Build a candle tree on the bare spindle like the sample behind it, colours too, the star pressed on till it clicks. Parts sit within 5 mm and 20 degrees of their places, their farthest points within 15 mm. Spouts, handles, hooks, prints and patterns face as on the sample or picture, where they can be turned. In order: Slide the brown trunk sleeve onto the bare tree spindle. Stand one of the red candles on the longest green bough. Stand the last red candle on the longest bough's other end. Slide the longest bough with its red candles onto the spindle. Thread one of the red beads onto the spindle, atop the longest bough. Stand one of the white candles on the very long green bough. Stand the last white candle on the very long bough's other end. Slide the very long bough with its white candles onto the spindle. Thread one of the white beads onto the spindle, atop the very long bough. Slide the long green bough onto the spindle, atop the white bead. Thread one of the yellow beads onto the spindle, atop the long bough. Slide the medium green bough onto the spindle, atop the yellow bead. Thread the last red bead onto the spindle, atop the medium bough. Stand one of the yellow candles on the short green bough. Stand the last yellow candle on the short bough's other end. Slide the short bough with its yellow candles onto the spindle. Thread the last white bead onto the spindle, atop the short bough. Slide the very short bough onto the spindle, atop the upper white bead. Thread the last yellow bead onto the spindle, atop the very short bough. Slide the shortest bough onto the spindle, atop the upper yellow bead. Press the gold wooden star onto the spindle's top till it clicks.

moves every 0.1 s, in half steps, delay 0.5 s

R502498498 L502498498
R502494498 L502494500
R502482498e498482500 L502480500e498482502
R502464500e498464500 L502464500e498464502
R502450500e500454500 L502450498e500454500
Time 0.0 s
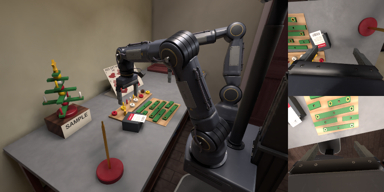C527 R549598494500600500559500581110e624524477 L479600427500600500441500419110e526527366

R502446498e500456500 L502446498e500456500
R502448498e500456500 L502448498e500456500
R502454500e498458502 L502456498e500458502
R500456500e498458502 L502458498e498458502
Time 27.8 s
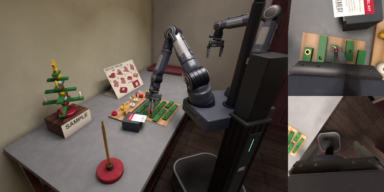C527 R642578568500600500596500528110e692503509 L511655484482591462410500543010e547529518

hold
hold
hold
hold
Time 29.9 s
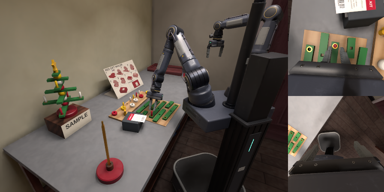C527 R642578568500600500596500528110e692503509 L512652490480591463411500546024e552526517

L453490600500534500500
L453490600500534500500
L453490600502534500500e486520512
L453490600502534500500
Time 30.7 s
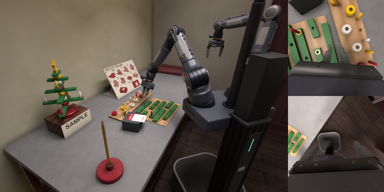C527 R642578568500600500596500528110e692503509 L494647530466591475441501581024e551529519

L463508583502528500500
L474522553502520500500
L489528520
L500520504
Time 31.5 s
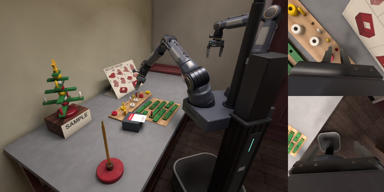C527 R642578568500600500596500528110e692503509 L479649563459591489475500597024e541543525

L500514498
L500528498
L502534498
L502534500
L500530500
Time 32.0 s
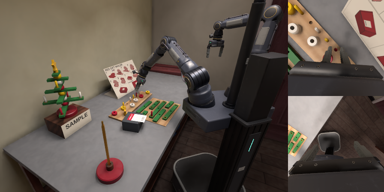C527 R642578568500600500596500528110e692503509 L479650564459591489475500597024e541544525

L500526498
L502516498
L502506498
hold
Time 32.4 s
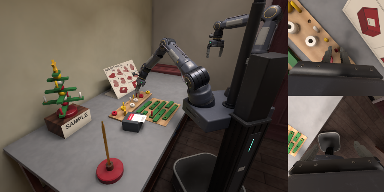C527 R642578568500600500596500528110e692503509 L479656563459591489475500597024e540549527

L500496498500500500475
hold
hold
hold
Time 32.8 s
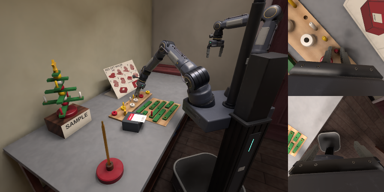C527 R642578568500600500596500528110e692503509 L479661564459591489475500597024e540551528

hold
hold
hold
hold
L502482498
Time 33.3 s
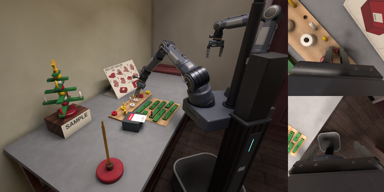C527 R642578568500600500596500528110e692503509 L479661564459591489475500597011e540551528

L502466498
L508456496e514472494
L516456491500496500500
L536460485500488500500
L557462474500478500500
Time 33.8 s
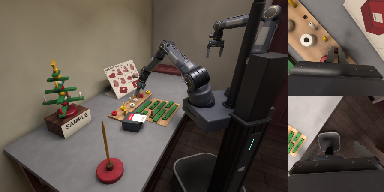C527 R642578568500600500596500528110e692503509 L479660564459591489475500597010e540551528

L581468463500470500500
L595472457498466500500
L605480453498462500500
L607490452500462500500
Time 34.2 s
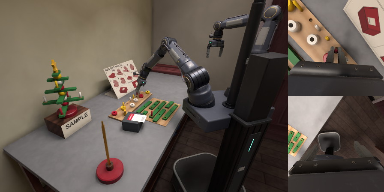C527 R642578568500600500596500528110e692504509 L483651562460591488472500596010e544543526

L605502453500462500500
L603514455500462500500
L599528457498462500500e554506512
L591534461498464498500e548512514
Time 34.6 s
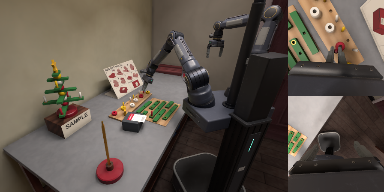C527 R642578568500600500596500528110e692504509 L502645554464591479450500587010e556534525

L569530470500474498500
L547522476500482498500
L524510487
L506502496500496500500
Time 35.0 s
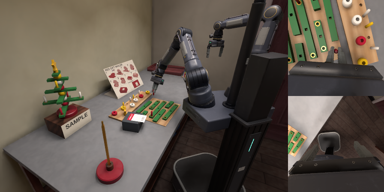C527 R642578568500600500596500528110e692504509 L523648544470590470428499570010e569532525

hold
hold
L500500498
hold
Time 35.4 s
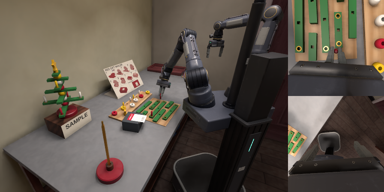C527 R642578568500600500596500528110e692504509 L534653539475591465419500559010e574533527

L508500492
L519502481
L529504473
L531508471
L523510477
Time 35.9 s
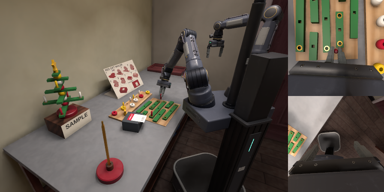C527 R642578568500600500596500528110e692504509 L534653539475591465419500558010e574534527

L514514488
L506516496
L500516498
L500518498
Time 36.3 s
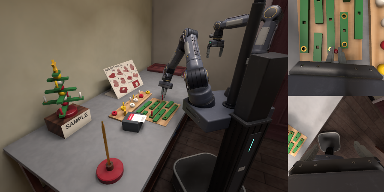C527 R642578568500600500596500528110e692504509 L539654535475591466419500558010e577532526

L500520498
L500518498
hold
hold
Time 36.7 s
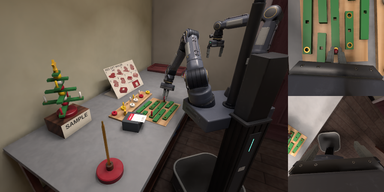C527 R642578568500600500596500528110e692504509 L540658534475590465419500558010e578534527

hold
hold
L500506498
L500502498502500498514
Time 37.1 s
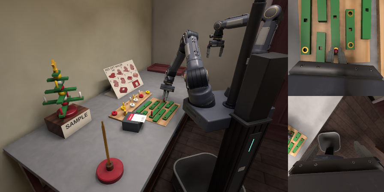C527 R643578568500600500596500528110e692503509 L540659533475590465419500558010e578536529

L500500498
hold
hold
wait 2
L498496498
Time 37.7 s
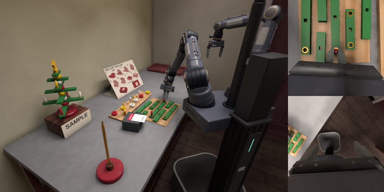C527 R642578568500600500596500528110e692504509 L540659533476590465419500558010e578536528

L498480498
L498462496500500500515
L493450482500498500500
L483450465500494500500
L470466443500488500500
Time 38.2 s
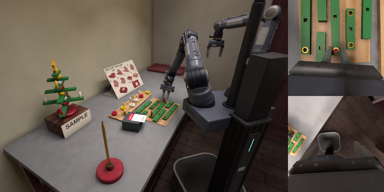C527 R642578568500600500596500528110e692504509 L540660533476591466419500558024e578536528

L464488429500484500500
L472514445500488500500
L485528470e493522520
L498524492e503522520
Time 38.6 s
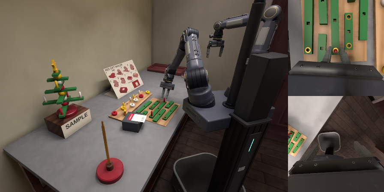C527 R643578568500600500596500528110e692504509 L539652531476591465418500557036e576528523

L500508498500498502500
hold
L500498498500500500500
L502502500
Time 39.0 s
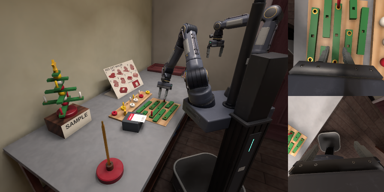C527 R642578568500600500596500528110e692503509 L533651520479591464413500550039e571527522

L500518500
L500536500
L500544498
L502542498
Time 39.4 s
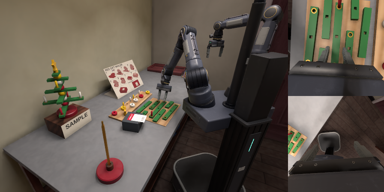C527 R642578568500600500596500528110e692503509 L533653520479591463413500549039e572529523

L500536500
L500532500
L500518498
hold
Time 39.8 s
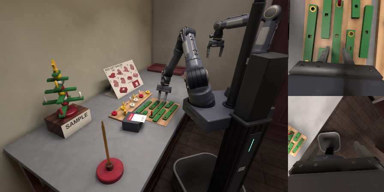C527 R642578568500600500596500528110e692503509 L533658520479591463413500550039e571534527

L500500498
L500500498500500500460
hold
hold
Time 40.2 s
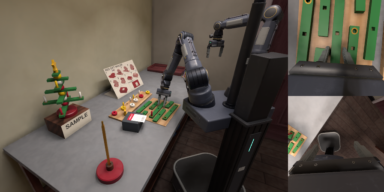C527 R642578568500600500596500528110e692503509 L533666520479591463413500550039e570539531

hold
hold
hold
hold
hold
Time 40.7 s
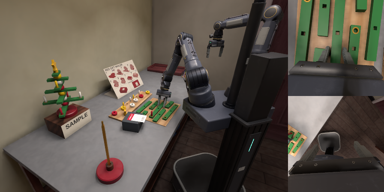C527 R642578568500600500596500528110e692503509 L533666520479591463413500549034e570539531

L500478498
L498458494
L491438476500496500500
L479430455500494500500
L466436433500490500500
L455446415500488500500
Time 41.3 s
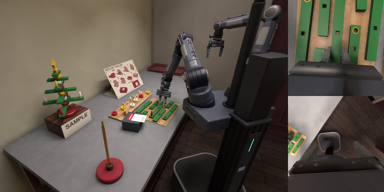C527 R642578568500600500596500528110e692503509 L533665520479591463413500550029e570538530

L453454407498486500500
L453454407498486500500
L453452407498486502500e468464449
L451452406500486502500e470466445
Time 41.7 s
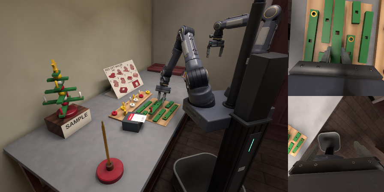C527 R642578568500600500596500528110e692503509 L529652512481591463411500546029e567526520

L451452408500486500500
L453454409498486500500
L453452407498486502500
L453452407498486502500
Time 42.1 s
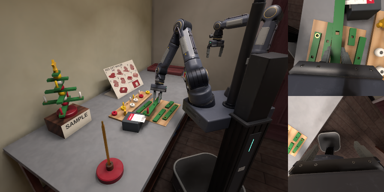C527 R642578568500600500596500528110e692503509 L519642493485591461407500537029e558517509

L453452407500486500500
L451452410500486500500
L453454409498488500500
L453452409498488502500
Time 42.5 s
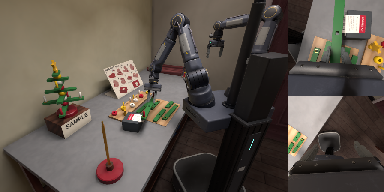C527 R642578568500600500596500528110e692503509 L508632475489591460404500527029e552510495

L453454409498486502500e488494450
L453454409498486500500e487498456
L453452409498486500500e483500463
L453452409500486500500e481502469
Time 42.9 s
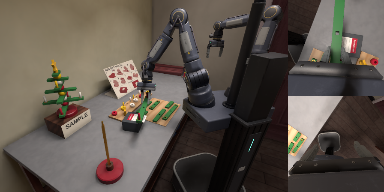C527 R642578568500600500596500528110e692503509 L498623456493591459402501518029e547505479

L453452407500486502500e475508483
L453452407498486502500
L455452411498486500500
L453452409500486500500
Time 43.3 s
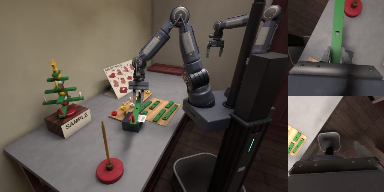C527 R642578568500600500596500528110e692504509 L488613437497591458400501508029e544504469

L453454407500488500500
L455454407498488502500
L457454411498486502500
L459456417500486500500
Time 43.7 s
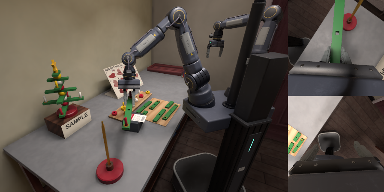C527 R642578568500600500596500528110e692503509 L477603419501591458400500497029e538507467

L468466433500490500500
L481478455
L493486478498498502500
L500494492
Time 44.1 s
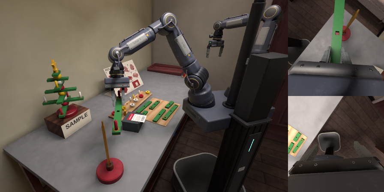C527 R642578568500600500596500528110e692503509 L467594401505591458401500488029e526514466

hold
hold
L489500484496500500500
L477504473494500498500
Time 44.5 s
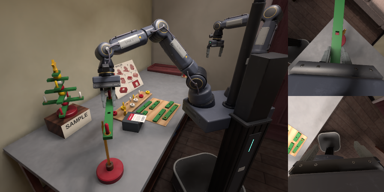C527 R642578568500600500596500528110e692503509 L462589391507591459401500483029e518520462

L473512471492500498500
L479520479
L490528488496500500500
L500532494
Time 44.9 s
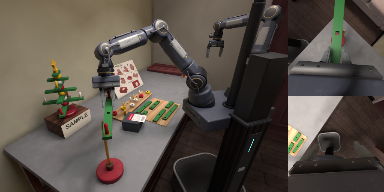C527 R642578568500600500596500528110e692503509 L461589389507590457401500483029e517521462

L502536498
L502542500
L502562500e480526509
L504582498e474536509
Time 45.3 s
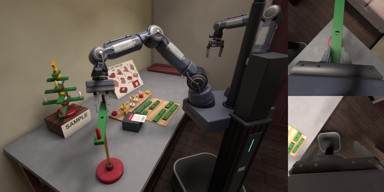C527 R642578568500600500596500528110e692503509 L456594385508588454401500483029e511527460

L502598498e470542505
L502604498e468548501
L502608498
L502610500
